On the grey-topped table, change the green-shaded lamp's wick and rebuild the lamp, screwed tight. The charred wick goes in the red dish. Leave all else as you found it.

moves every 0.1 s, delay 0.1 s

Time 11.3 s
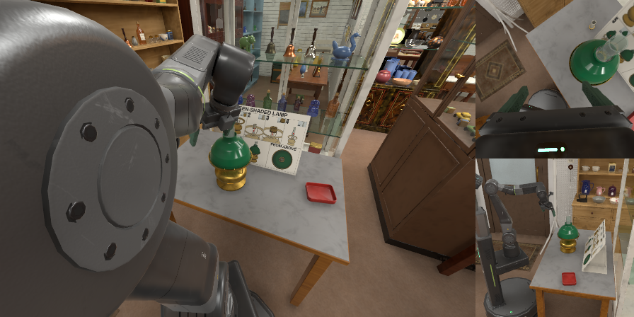C539 R477577365466590527576509565110e477514259

hold
R502502504501501500500
R506504510504503501500
R511507520508507503500
R516510530513512504500
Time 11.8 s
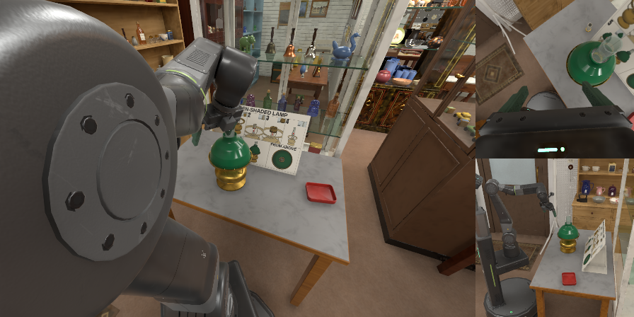C539 R479579369465588532578508562110e477514260

R520511537517515505500
R522511540520517506500
R522510537519516506500
R519508531516513505500
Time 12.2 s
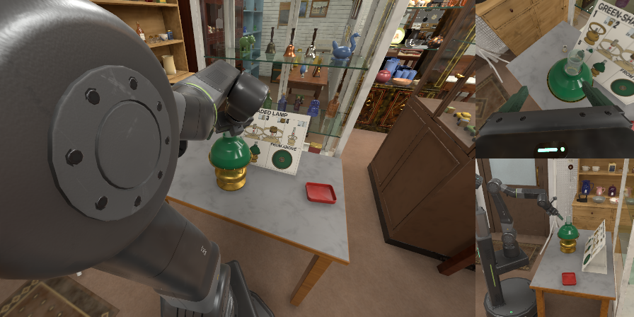C539 R488584385469573561590501544110e476513264

R515506523511510503500
R510504515507506502500
R505502508504503501500
hold
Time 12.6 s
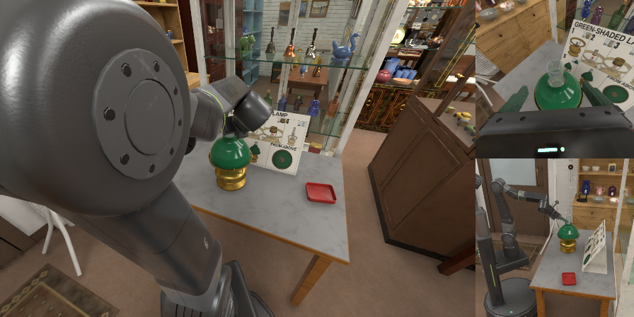C539 R493586394474562574594500533110e476513270

hold
hold
hold
R498505505500500500475
R496511511
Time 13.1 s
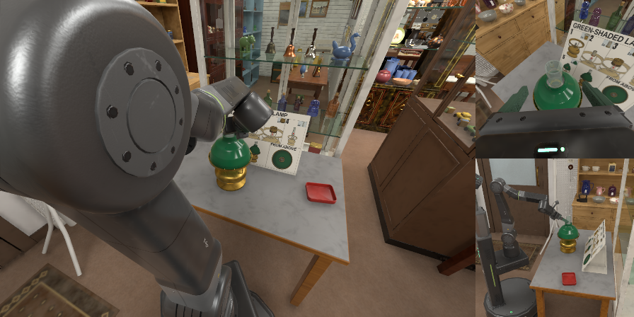C539 R494586394475562575595500532110e476513271

R494517518
R493520521
R494519519
R495515515
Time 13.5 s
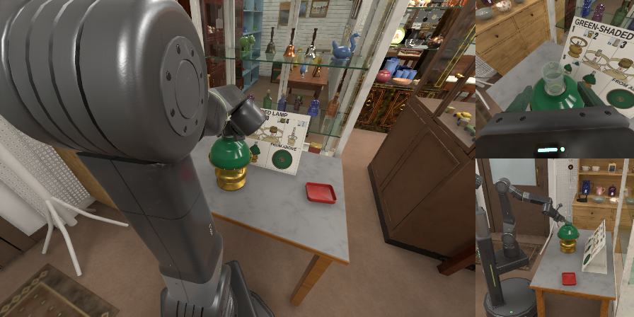C539 R491594402475562574595500532085e478513279

R496510511
R497507507
R498503503
hold
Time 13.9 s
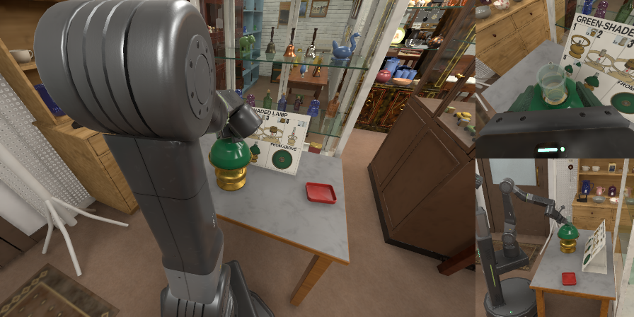C539 R490599407475562574595500532085e480513287

hold
R500500499
R500500499501500500461
hold
hold
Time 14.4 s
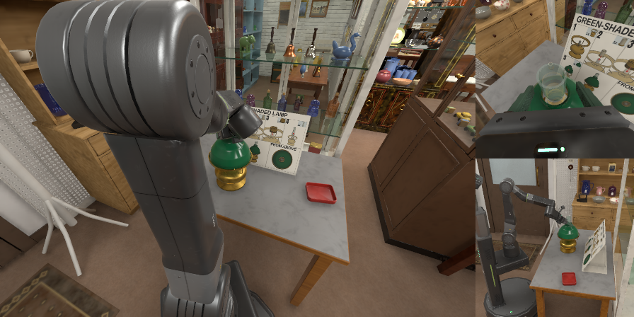C539 R490599407475561575595500532085e480513287

hold
hold
hold
R500498500
R500492500
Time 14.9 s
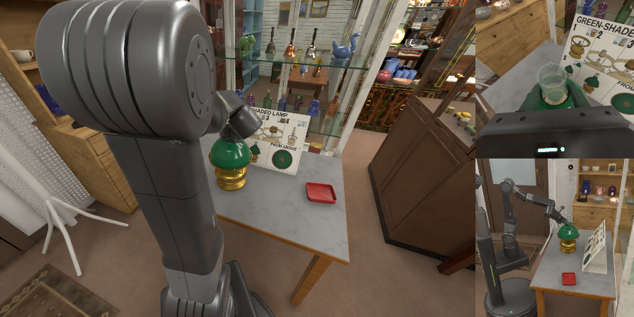C539 R490599407475561575595500532057e480513287

R500484500
R499474499
R499467499
R500465499
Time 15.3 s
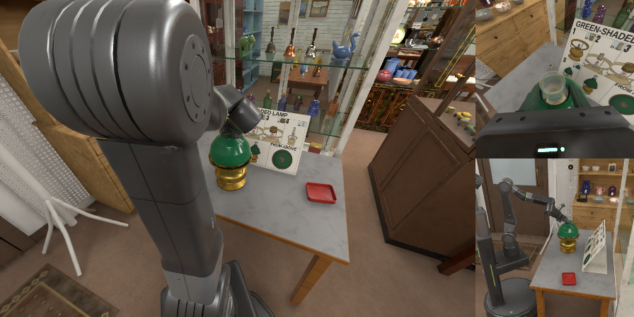C539 R490593407474561575595500532057e479513284

R500467499
R500475499
R500483499
R500491500
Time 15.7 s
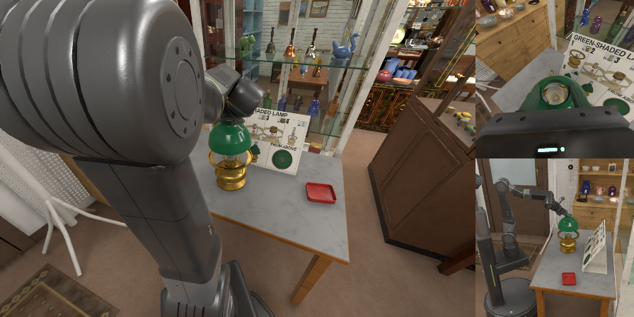C539 R490579406475562575595500532057e478513278

hold
hold
hold
R499492499
R500482499
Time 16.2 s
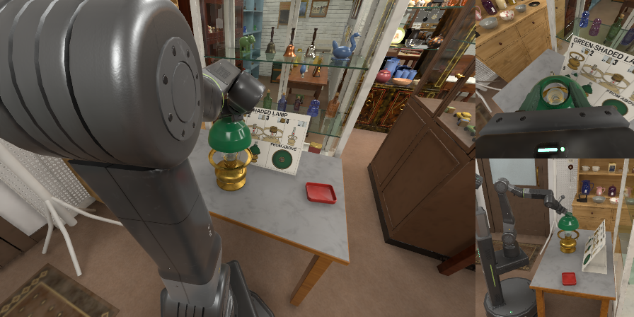C539 R490577407475561575595500532057e478513278

R501470499500501500500
R503461499
R512454498501502500500
R522452497501504500500
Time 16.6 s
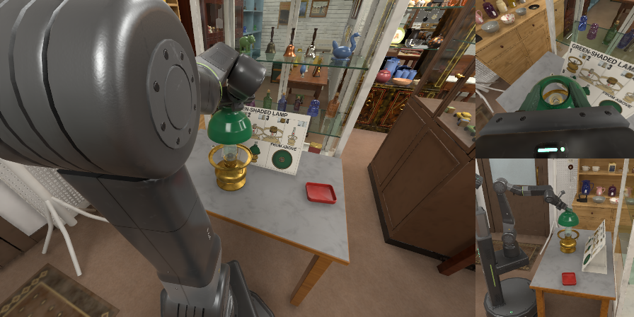C539 R490566406475562575595500531057e478513275

R533460495500505500500
R541472494500506500500
R549486493501507500500
R555498491501508500500
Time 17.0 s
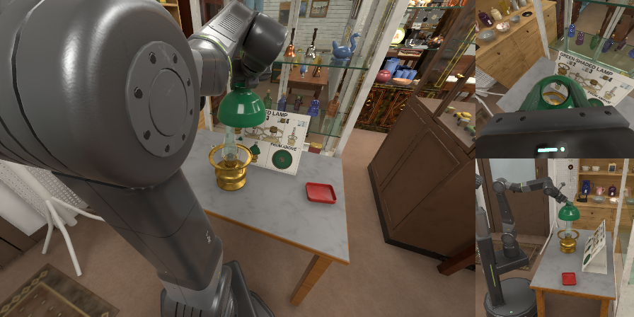C539 R504549404480562576597500525057e477513275

R559510490500508500500
R559518491500508499500
R558524494500508499500
R556526496500507500500
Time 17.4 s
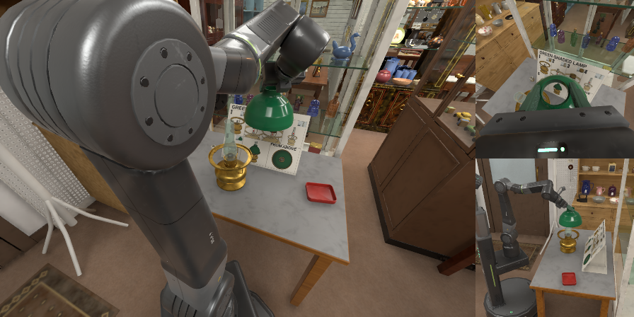C539 R530552401489561578599500513057e479513280

R555529497500507500500
R554530498500507500500
R553531501500507500500
R552532503500507500500
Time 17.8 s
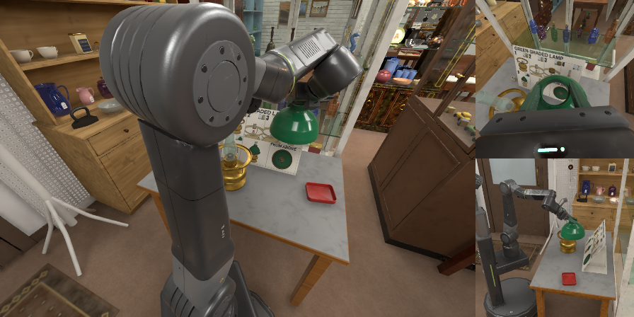C539 R555565400498561579600500503057e488514290

R552533505500507499500
R550533507500506499500
R549535509500506500500
R548536511500507500500
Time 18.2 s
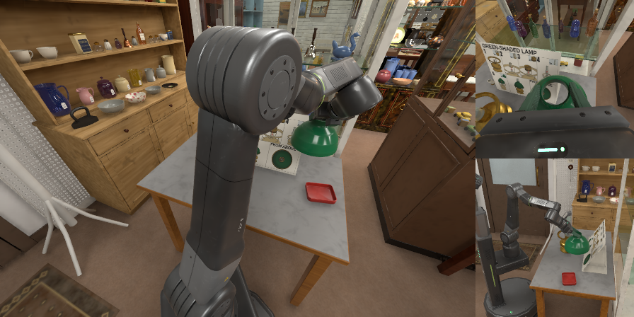C539 R578580402506561579600500493057e502518302

R545538515500507500500
R541540518500507500500
R536542520500506500500
R530542521500506500500
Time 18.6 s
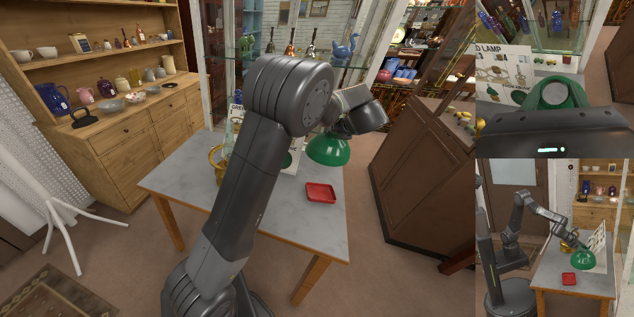C539 R599598409513562578599500483057e518527314

R521541522501506500500
R511539522501506499500
R503536519500505499500
R497532516500504500500
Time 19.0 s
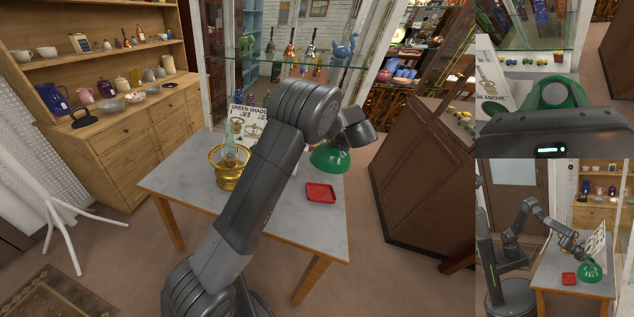C539 R609617418520561576597500474057e528538325

R494528512500503500500
R493524509500502500500
R495520504
R498517500
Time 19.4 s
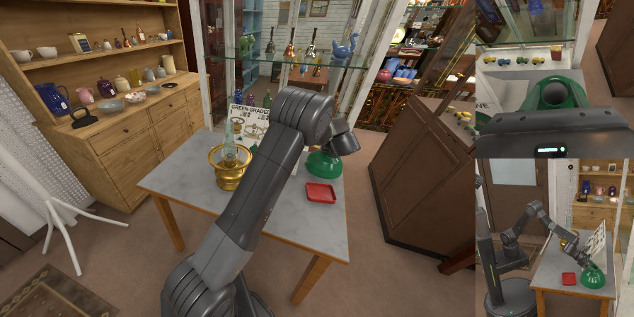C539 R608630424524562575595500469057e530543332

R499513499
R499508499
hold
hold
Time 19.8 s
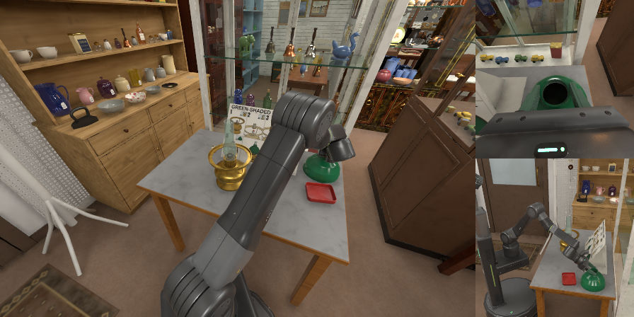C539 R608637424524562575595500469057e532546333

hold
R499500499500500500528
hold
hold
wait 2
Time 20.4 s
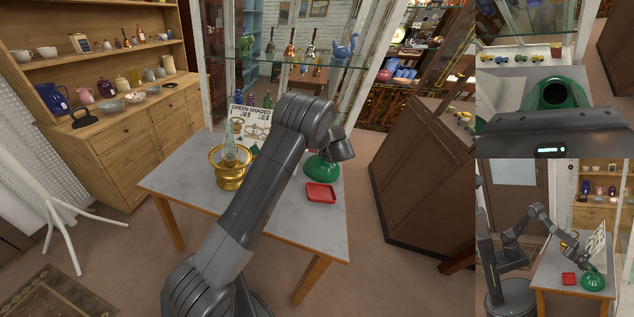C539 R608637424524561575595500469061e532546334

hold
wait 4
R499498499
hold
hold
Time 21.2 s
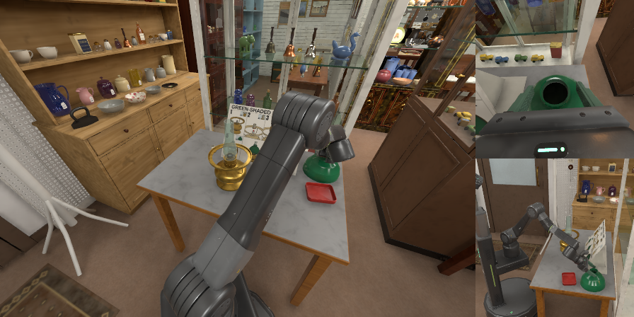C539 R608637424524562575595500469085e532546334

hold
R497494494
R495489487
R494482480
R491478474
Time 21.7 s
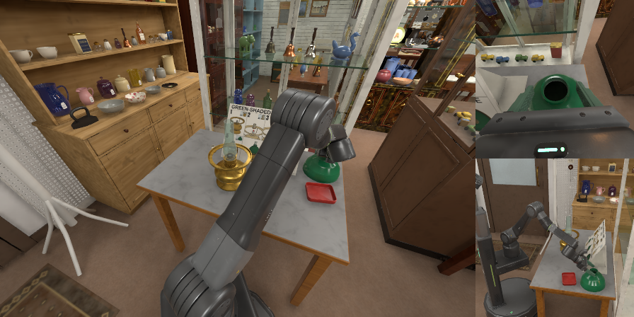C539 R606635421524561575595500469085e531543331

R485473471500498500500
R478470470500496500500
R467468471500494501500
R457467474500492501500
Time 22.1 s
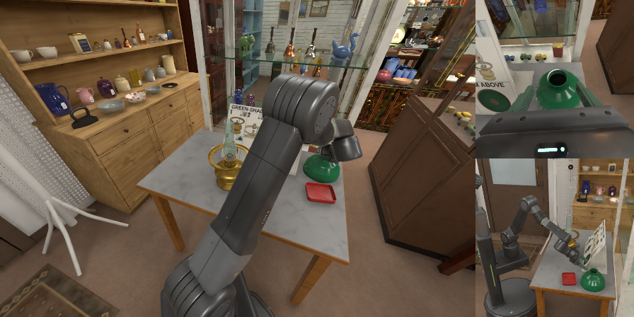C539 R600624409522561576596500472085e524533321

R451469479500491500500
R447471483499491500500
R445472487499490500500
R443474488500490500500
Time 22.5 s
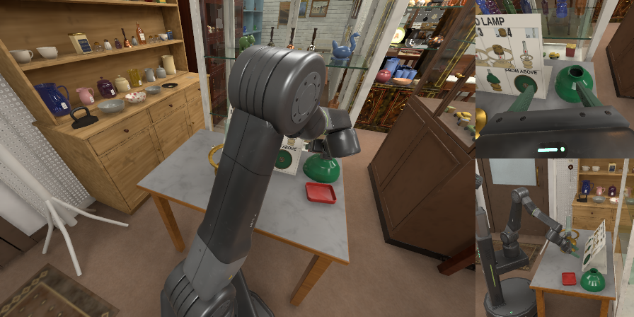C539 R580610400513561578599500484085e509522308

R442476490500490500500
R441476492500489500500
R441477494500489501500
R441478495500490501500
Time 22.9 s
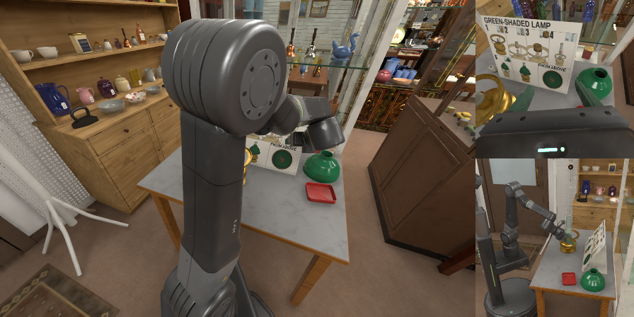C539 R555599395501561579600499499085e493515296

R440479495499490500500
R439479496500490500500
R439480497500490500500
R440482498500490500500
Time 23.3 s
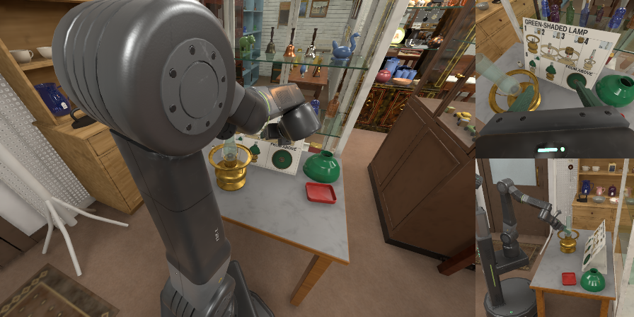C539 R530590393490561578599500513085e481513283

R444484498500491501500
R450487499500492501500
R459490500500493500500
R467493501500495500500
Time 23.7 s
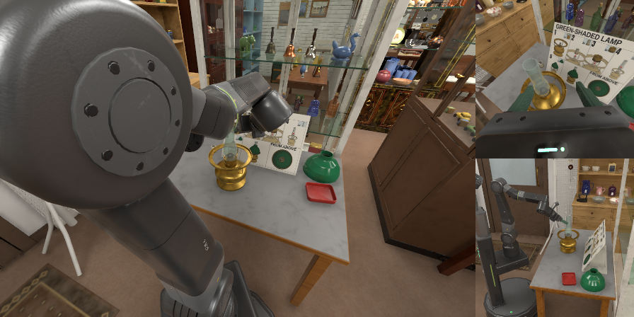C539 R505583392480561576597500526085e475513271

R477496501500497501500
R485498500500498501500
R492499500
R498499500500499500500
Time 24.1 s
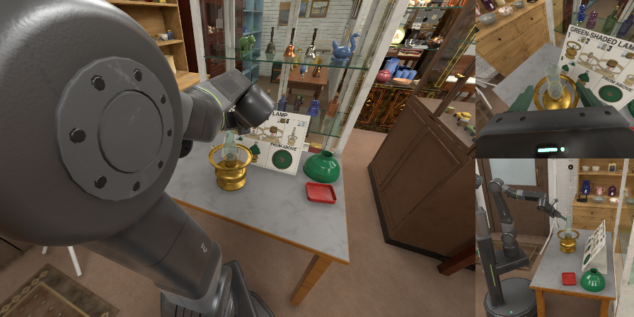C539 R495581392475561575595500531085e475513267

hold
R500500500
hold
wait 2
R500501501
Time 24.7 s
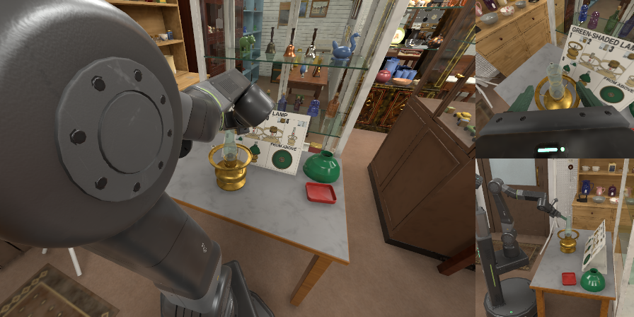C539 R494581392475561575595500532085e475513267

hold
hold
hold
R498505504500500500487
R496511508
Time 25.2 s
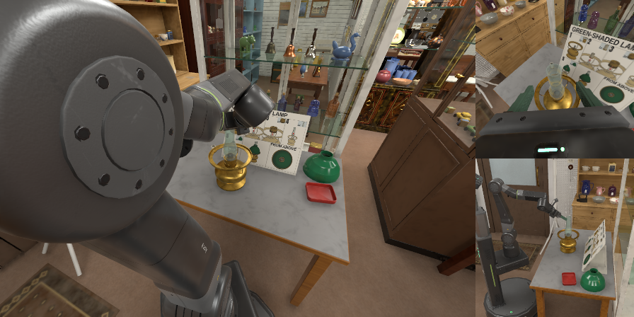C539 R494581393475561575595500532085e475513267

R495519514
R494523518
R493525520
R494524518
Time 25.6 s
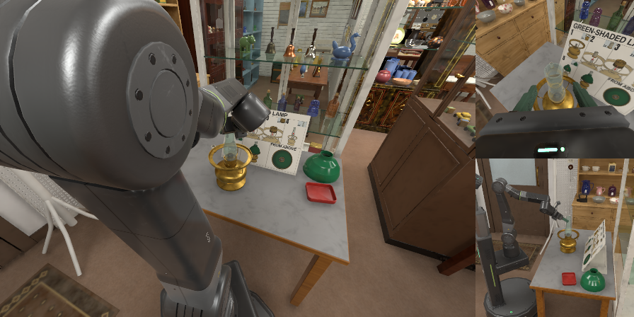C539 R492589398475562575595500532072e477513275

R495520515
R496515512
R496510508
R498507505
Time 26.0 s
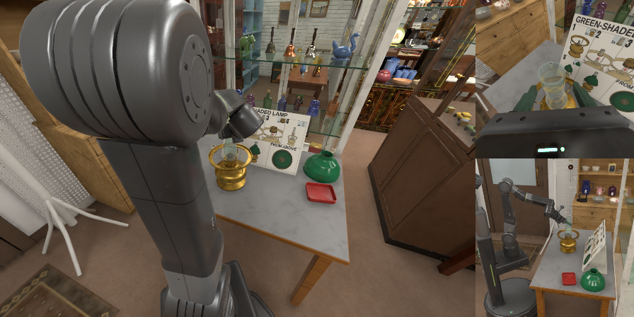C539 R490598405475562575595500532072e479513286

R499503502
hold
hold
R499500499
hold
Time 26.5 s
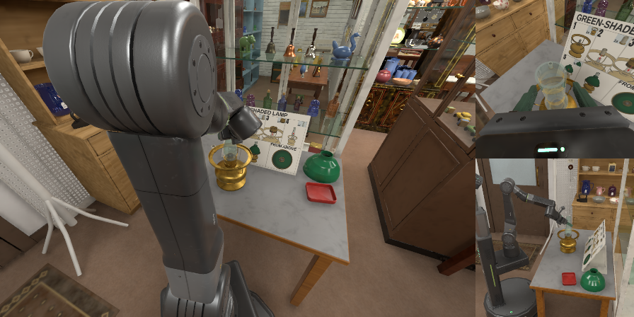C539 R489600407475562575595500532072e480513288

R499500500500500499460
R500499500500500499460
R500499499500500500460
hold
R500500500500500500477
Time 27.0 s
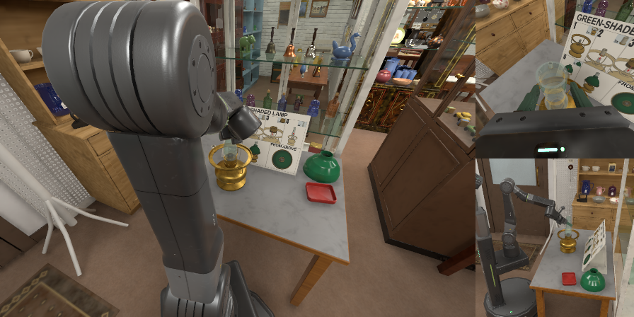C539 R489600407475562575595500532051e480513288

hold
R499497500
R499491499
R500483499
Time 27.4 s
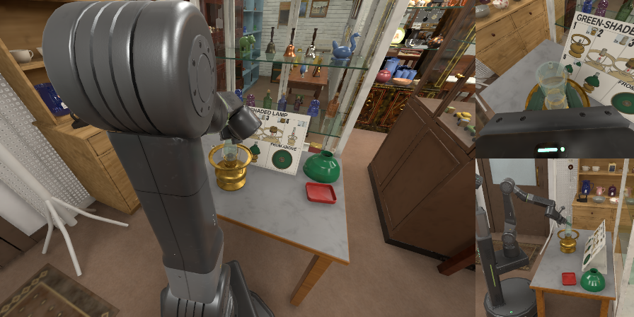C539 R489600407475562575595500532039e480513288

R500477499
R500477499
R500483500
R500490500
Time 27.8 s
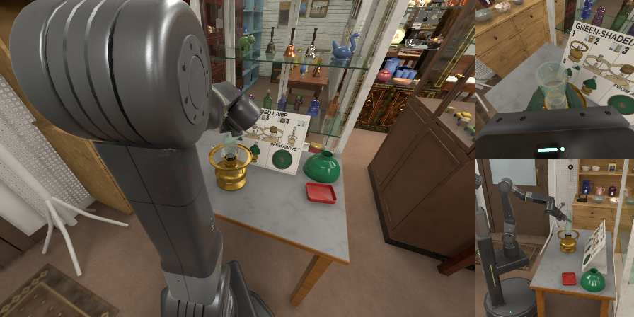C539 R489591407475562574595500532039e479513283

hold
hold
hold
R503495495500501500500
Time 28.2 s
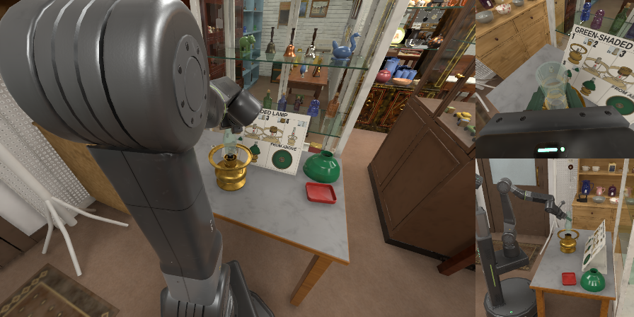C539 R490589407475562575595500532039e479513282

R508490488500503500500
R514486476500504500500
R519486466500505500500
R525492456500507500500
